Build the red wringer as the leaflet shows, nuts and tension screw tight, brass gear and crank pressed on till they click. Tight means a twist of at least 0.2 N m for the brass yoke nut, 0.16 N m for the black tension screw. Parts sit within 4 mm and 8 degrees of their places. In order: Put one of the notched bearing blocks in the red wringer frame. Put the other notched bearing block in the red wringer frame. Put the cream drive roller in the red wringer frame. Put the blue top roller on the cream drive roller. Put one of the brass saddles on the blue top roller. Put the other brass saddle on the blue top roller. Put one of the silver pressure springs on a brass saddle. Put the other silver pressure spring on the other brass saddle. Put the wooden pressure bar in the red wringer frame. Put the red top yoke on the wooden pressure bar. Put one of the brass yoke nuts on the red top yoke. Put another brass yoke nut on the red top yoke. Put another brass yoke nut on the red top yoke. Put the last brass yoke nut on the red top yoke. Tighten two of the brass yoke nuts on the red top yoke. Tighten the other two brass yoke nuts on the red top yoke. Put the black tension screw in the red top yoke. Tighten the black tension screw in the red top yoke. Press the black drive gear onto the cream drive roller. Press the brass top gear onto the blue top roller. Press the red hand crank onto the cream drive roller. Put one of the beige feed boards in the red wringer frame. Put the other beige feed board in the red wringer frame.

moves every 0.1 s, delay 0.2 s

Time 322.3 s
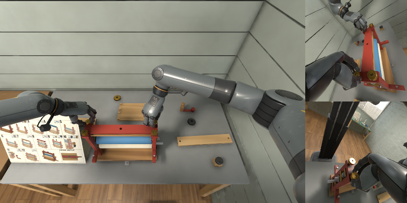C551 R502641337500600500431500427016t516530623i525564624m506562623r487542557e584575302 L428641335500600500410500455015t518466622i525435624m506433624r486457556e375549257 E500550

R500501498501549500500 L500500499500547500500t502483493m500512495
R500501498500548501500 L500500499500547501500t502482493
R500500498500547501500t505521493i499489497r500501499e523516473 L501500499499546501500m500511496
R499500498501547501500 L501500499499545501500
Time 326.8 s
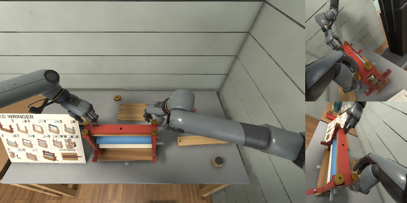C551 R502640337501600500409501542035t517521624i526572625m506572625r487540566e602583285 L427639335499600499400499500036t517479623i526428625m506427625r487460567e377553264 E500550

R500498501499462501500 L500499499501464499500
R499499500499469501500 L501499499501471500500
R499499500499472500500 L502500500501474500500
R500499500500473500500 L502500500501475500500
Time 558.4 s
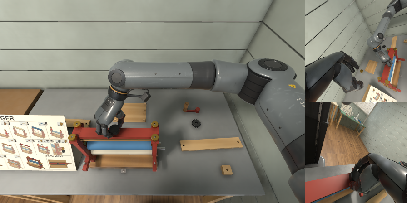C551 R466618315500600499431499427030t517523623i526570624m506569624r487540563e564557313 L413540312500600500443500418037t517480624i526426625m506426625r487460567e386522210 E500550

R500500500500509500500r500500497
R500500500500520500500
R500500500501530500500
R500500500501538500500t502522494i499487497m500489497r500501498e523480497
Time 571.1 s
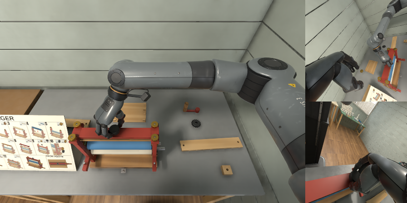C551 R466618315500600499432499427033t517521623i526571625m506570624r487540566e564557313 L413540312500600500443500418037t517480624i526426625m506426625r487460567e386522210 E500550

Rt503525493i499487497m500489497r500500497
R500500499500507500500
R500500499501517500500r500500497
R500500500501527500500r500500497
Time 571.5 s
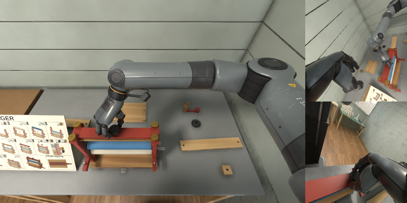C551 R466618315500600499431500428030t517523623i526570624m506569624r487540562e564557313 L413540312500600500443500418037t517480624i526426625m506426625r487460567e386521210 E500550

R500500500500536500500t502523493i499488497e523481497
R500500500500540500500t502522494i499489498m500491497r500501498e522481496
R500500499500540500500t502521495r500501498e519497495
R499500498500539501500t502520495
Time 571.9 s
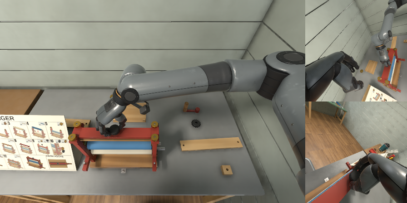C551 R466619315501600500406501466030t516523623i526570624m506569624r487540559e572552312 L413541312500600500443500418037t517480624i526426625m506426625r487460567e385522210 E500551

R499500498500541501500t503519495i499491497m500492497r500501499
R499500498500544500500t503516496i499493498m500493498
R499500498500547500500t504515497m500494498r500501499
R498500498500549500500t504517496m500492498
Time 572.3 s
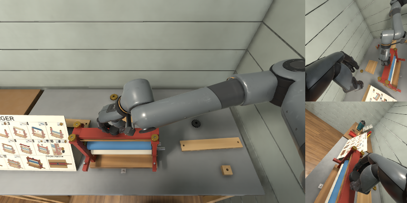C551 R465619314501600500406501535030t515523623i526569624m506569624r487542557e578559309 L413541312500600500443500418037t517480624i526426625m506426625r487460567e386521210 E500550

R498500498501549500500t504520495i499490498m500491497e470526501
R498500498501548500500t504521495
R497500498500541500500
R497499498500532499500t504520495e468513499
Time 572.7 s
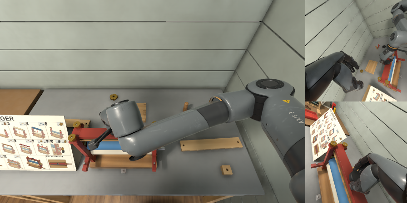C551 R465619315499600500454500589030t516523623i526570625m506569624r486542556e567571309 L413540312500600500443500418037t517480624i526426625m506426625r487460567e385521210 E500550

R498499498500519499500t505519495
R498500498500507499500
hold
hold
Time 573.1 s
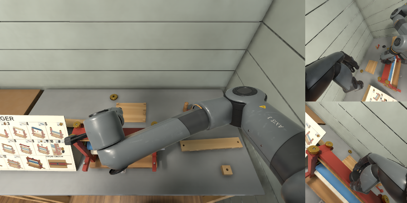C551 R465619315499600500484500599030t515523623i526570625m506570624r486542556e559575308 L413541312500600500443500418037t517480624i526426625m506426625r487460567e385521210 E500550

Rt504516496i499491498m500492497
Rt502507499i500496499m500496499
Rt500499500i500501500m500501500
hold
Rt500498500i500502500m500502500
Rt500498500i500502500m500501500
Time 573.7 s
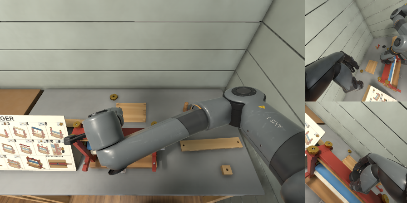C551 R465619315500600500484500599032t516523623i526571625m506570624r486542556e559575308 L413540312500600500443500418037t517480624i526426625m506426625r487460567e385521210 E500550

Rt500496500i500504500m500503500
Rt501493500i501507500m500507500r500499504
Rm500507500r500498506
Rm500505500r500498508
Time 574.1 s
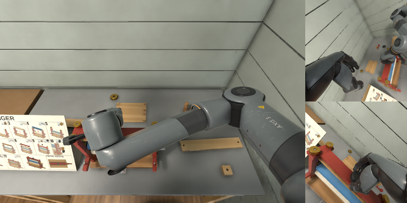C551 R465619314500600500483500599039t515519623i526574625m506575625r486542556e559575308 L413541312500600500443500418037t517480624i526426625m506426625r487460567e386522210 E500550

Rm500501500
Rm500499500r500500504
Rr500500503
hold
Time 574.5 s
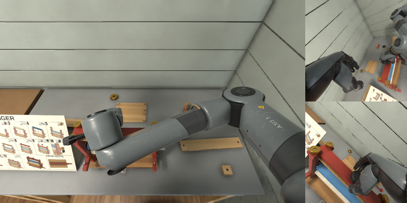C551 R465619314500600500483500599049t516514623i526579625m506580625r487540564e559575308 L413541312500600500443500418037t517480624i526426625m506426625r487460567e386522210 E500550

hold
R500500500500493500500
R500500500500482500500
R501500500500470500500
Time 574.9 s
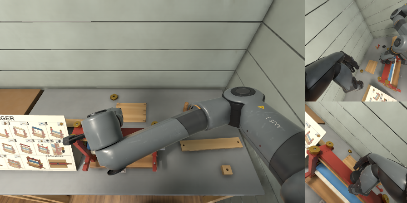C551 R465619314500600500482500598049t516514623i526579625m506580625r487540567e559575308 L413541312500600500443500418037t517480624i526426625m506426625r487460567e386522210 E500550

R502500500500459500500e536481501
R502499500500453500500
R501499500499451501500
R501499501499452501500e521469501
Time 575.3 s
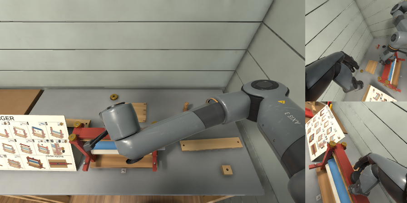C551 R465619314501600500429501571049t516514623i526579625m506579625r487540567e573567309 L413540312500600500443500418037t517480624i526426625m506426625r487460567e386522210 E500550

R501499501500453501500
R500499501499456500500
R500499502499460500500
R500499502500463500500e486485505
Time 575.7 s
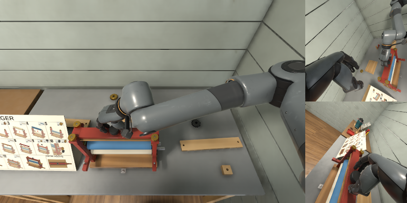C551 R466619314501600500401501515049t516514623i526579625m506579625r487540567e578556310 L413540312500600500443500418037t517480624i526426625m506426625r487460567e385521210 E500550

R500499501499462500500
R500499500499460500500
R499499499499464501500
R499499499499470500500
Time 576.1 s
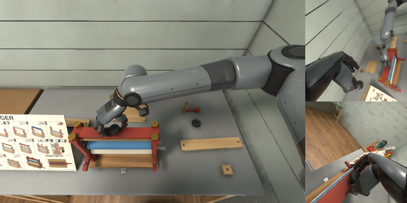C551 R466618315500600501413501451049t516514623i526579625m506579625r487540567e570551312 L413540312500600500443500418037t517480624i526426625m506426625r487460567e386521211 E500550

R500499499499481499500
R500500499499492499500
hold
hold
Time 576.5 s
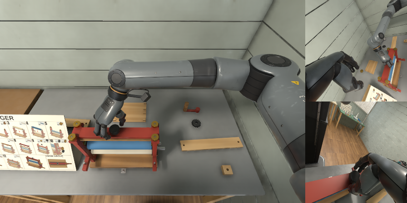C551 R466618315500600500432500427049t516514623i526579625m506579625r487540567e564555313 L413540312500600500443500418037t517480624i526426625m506426625r487460567e386521210 E500550

Rt500501500i500499500m500499500
Rt500505500i500495500m500495500
hold
Rt500505500i500495500m500495500
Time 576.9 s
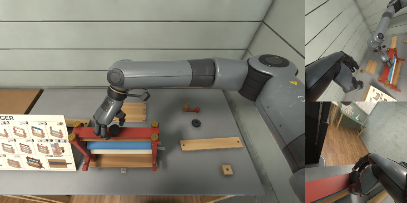C551 R466618315500600500432500427047t516515623i526578625m506578625r487540567e564555313 L413540312500600500443500418037t517480624i526426625m506426625r487460567e385521210 E500550

R500500500t500504500i499494500m500495500
Rt500504500i499494500m500495500
Ri499494500m500495500
Rt500498500i500499500m500495500
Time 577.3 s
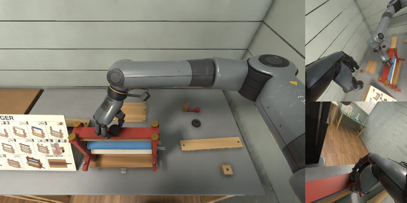C551 R466618315500600500432500427035t516520623i526571625m506572625r487540567e564555313 L413540312500600500443500418037t517480624i526426625m506426625r487460567e386521210 E500550

Rt501500500i500498500m500499500
Rt501511498i499493498m500496498r500500499
Rt502521495i499489497m500492496r500500497
Rm500492497
Rt502520496i499489498r500500497
Rm500492498r500500497
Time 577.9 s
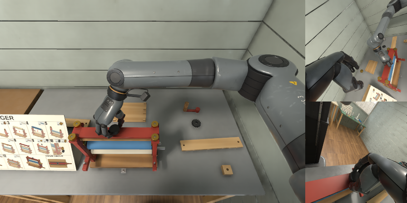C551 R466618315500600500432500427031t517521623i526569625m506568624r487540565e564555313 L413540312500600500443500418037t517480624i526426625m506426625r487460567e386521210 E500550

Ri499488497r500500497
R500500500500506500500t502520495m500491497r500500497
R500500500500516500500t502521495r500500497e513491499
R501500500501527500500
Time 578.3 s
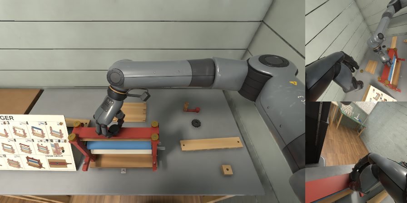C551 R466618315500600500431500428030t517522623i526569625m506568624r487540561e565555313 L413540312500600500443500418037t517480624i526426625m506426625r487460567e386521211 E500550

R500500500501536500500t502522495r500501497
R500500500500539501500t503524493i499487496m500490496
R501500499500538501500t503526492i499486496m500489496e518492495 Le499500500
R500500499500537500500r500501499
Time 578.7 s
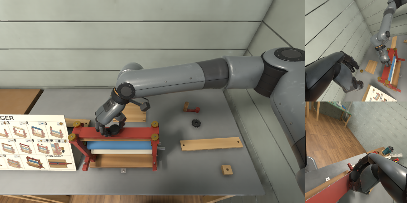C551 R466618315501600500409501458030t516522623i525569625m506568624r487540559e571549312 L413540312500600500443500418037t517480624i526426625m506426625r487460567e386522211 E500550

R500500498500539500500t504525493
R500500498500543501500r500502499
R499500498500547501500
R499500498501548500500
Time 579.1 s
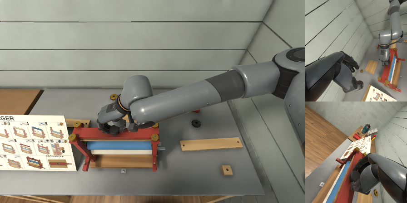C551 R466619315501600500401501515030t515522623i525569625m506569624r487542557e577551310 L413541312500600500443500418037t517480624i526426625m506426625r487460567e385522210 E500550

R498499498501543500500
R498499498500534500500
R499499498500527500500t508525493
R499499498500525500500e478507502
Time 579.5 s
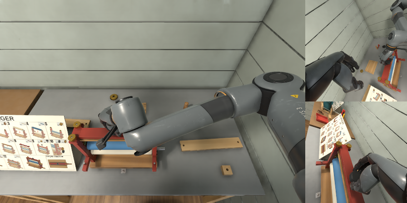C551 R465619315500600500433500574030t513523623i525568625m506569625r486543556e572565309 L413540312500600500443500418037t517480624i526426625m506426625r487460567e385522210 E500550

R499499498500525499500 Le502497499
R499499498500525499500t511525493m500486495
R500499498500520499500
hold
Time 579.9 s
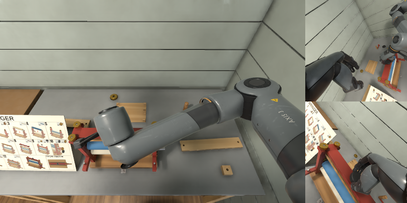C551 R465619315499600500471500596029t512523623i525568625m506570625r486543556e561571310 L413540312500600500443500418037t517480624i526426625m506426625r487460567e386521210 E500550

R501499498500503499500
hold
hold
Rt503512497i499494498m500492497
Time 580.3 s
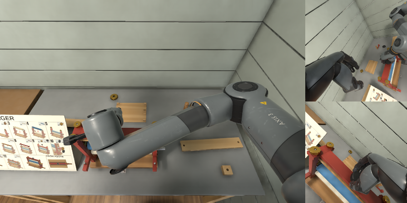C551 R465619315500600500483500599028t517524623i525567625m506571625r486543556e559572309 L413541312500600500443500418037t517480624i526426625m506426625r487460567e386521210 E500550

Rt499500500i500499500m500499500
Rt500499500i500501500m500501500
Rt500498500i500501500m500501500
Rt500498500i500502500m500501500
R501500499t500497500i500502500m500502500
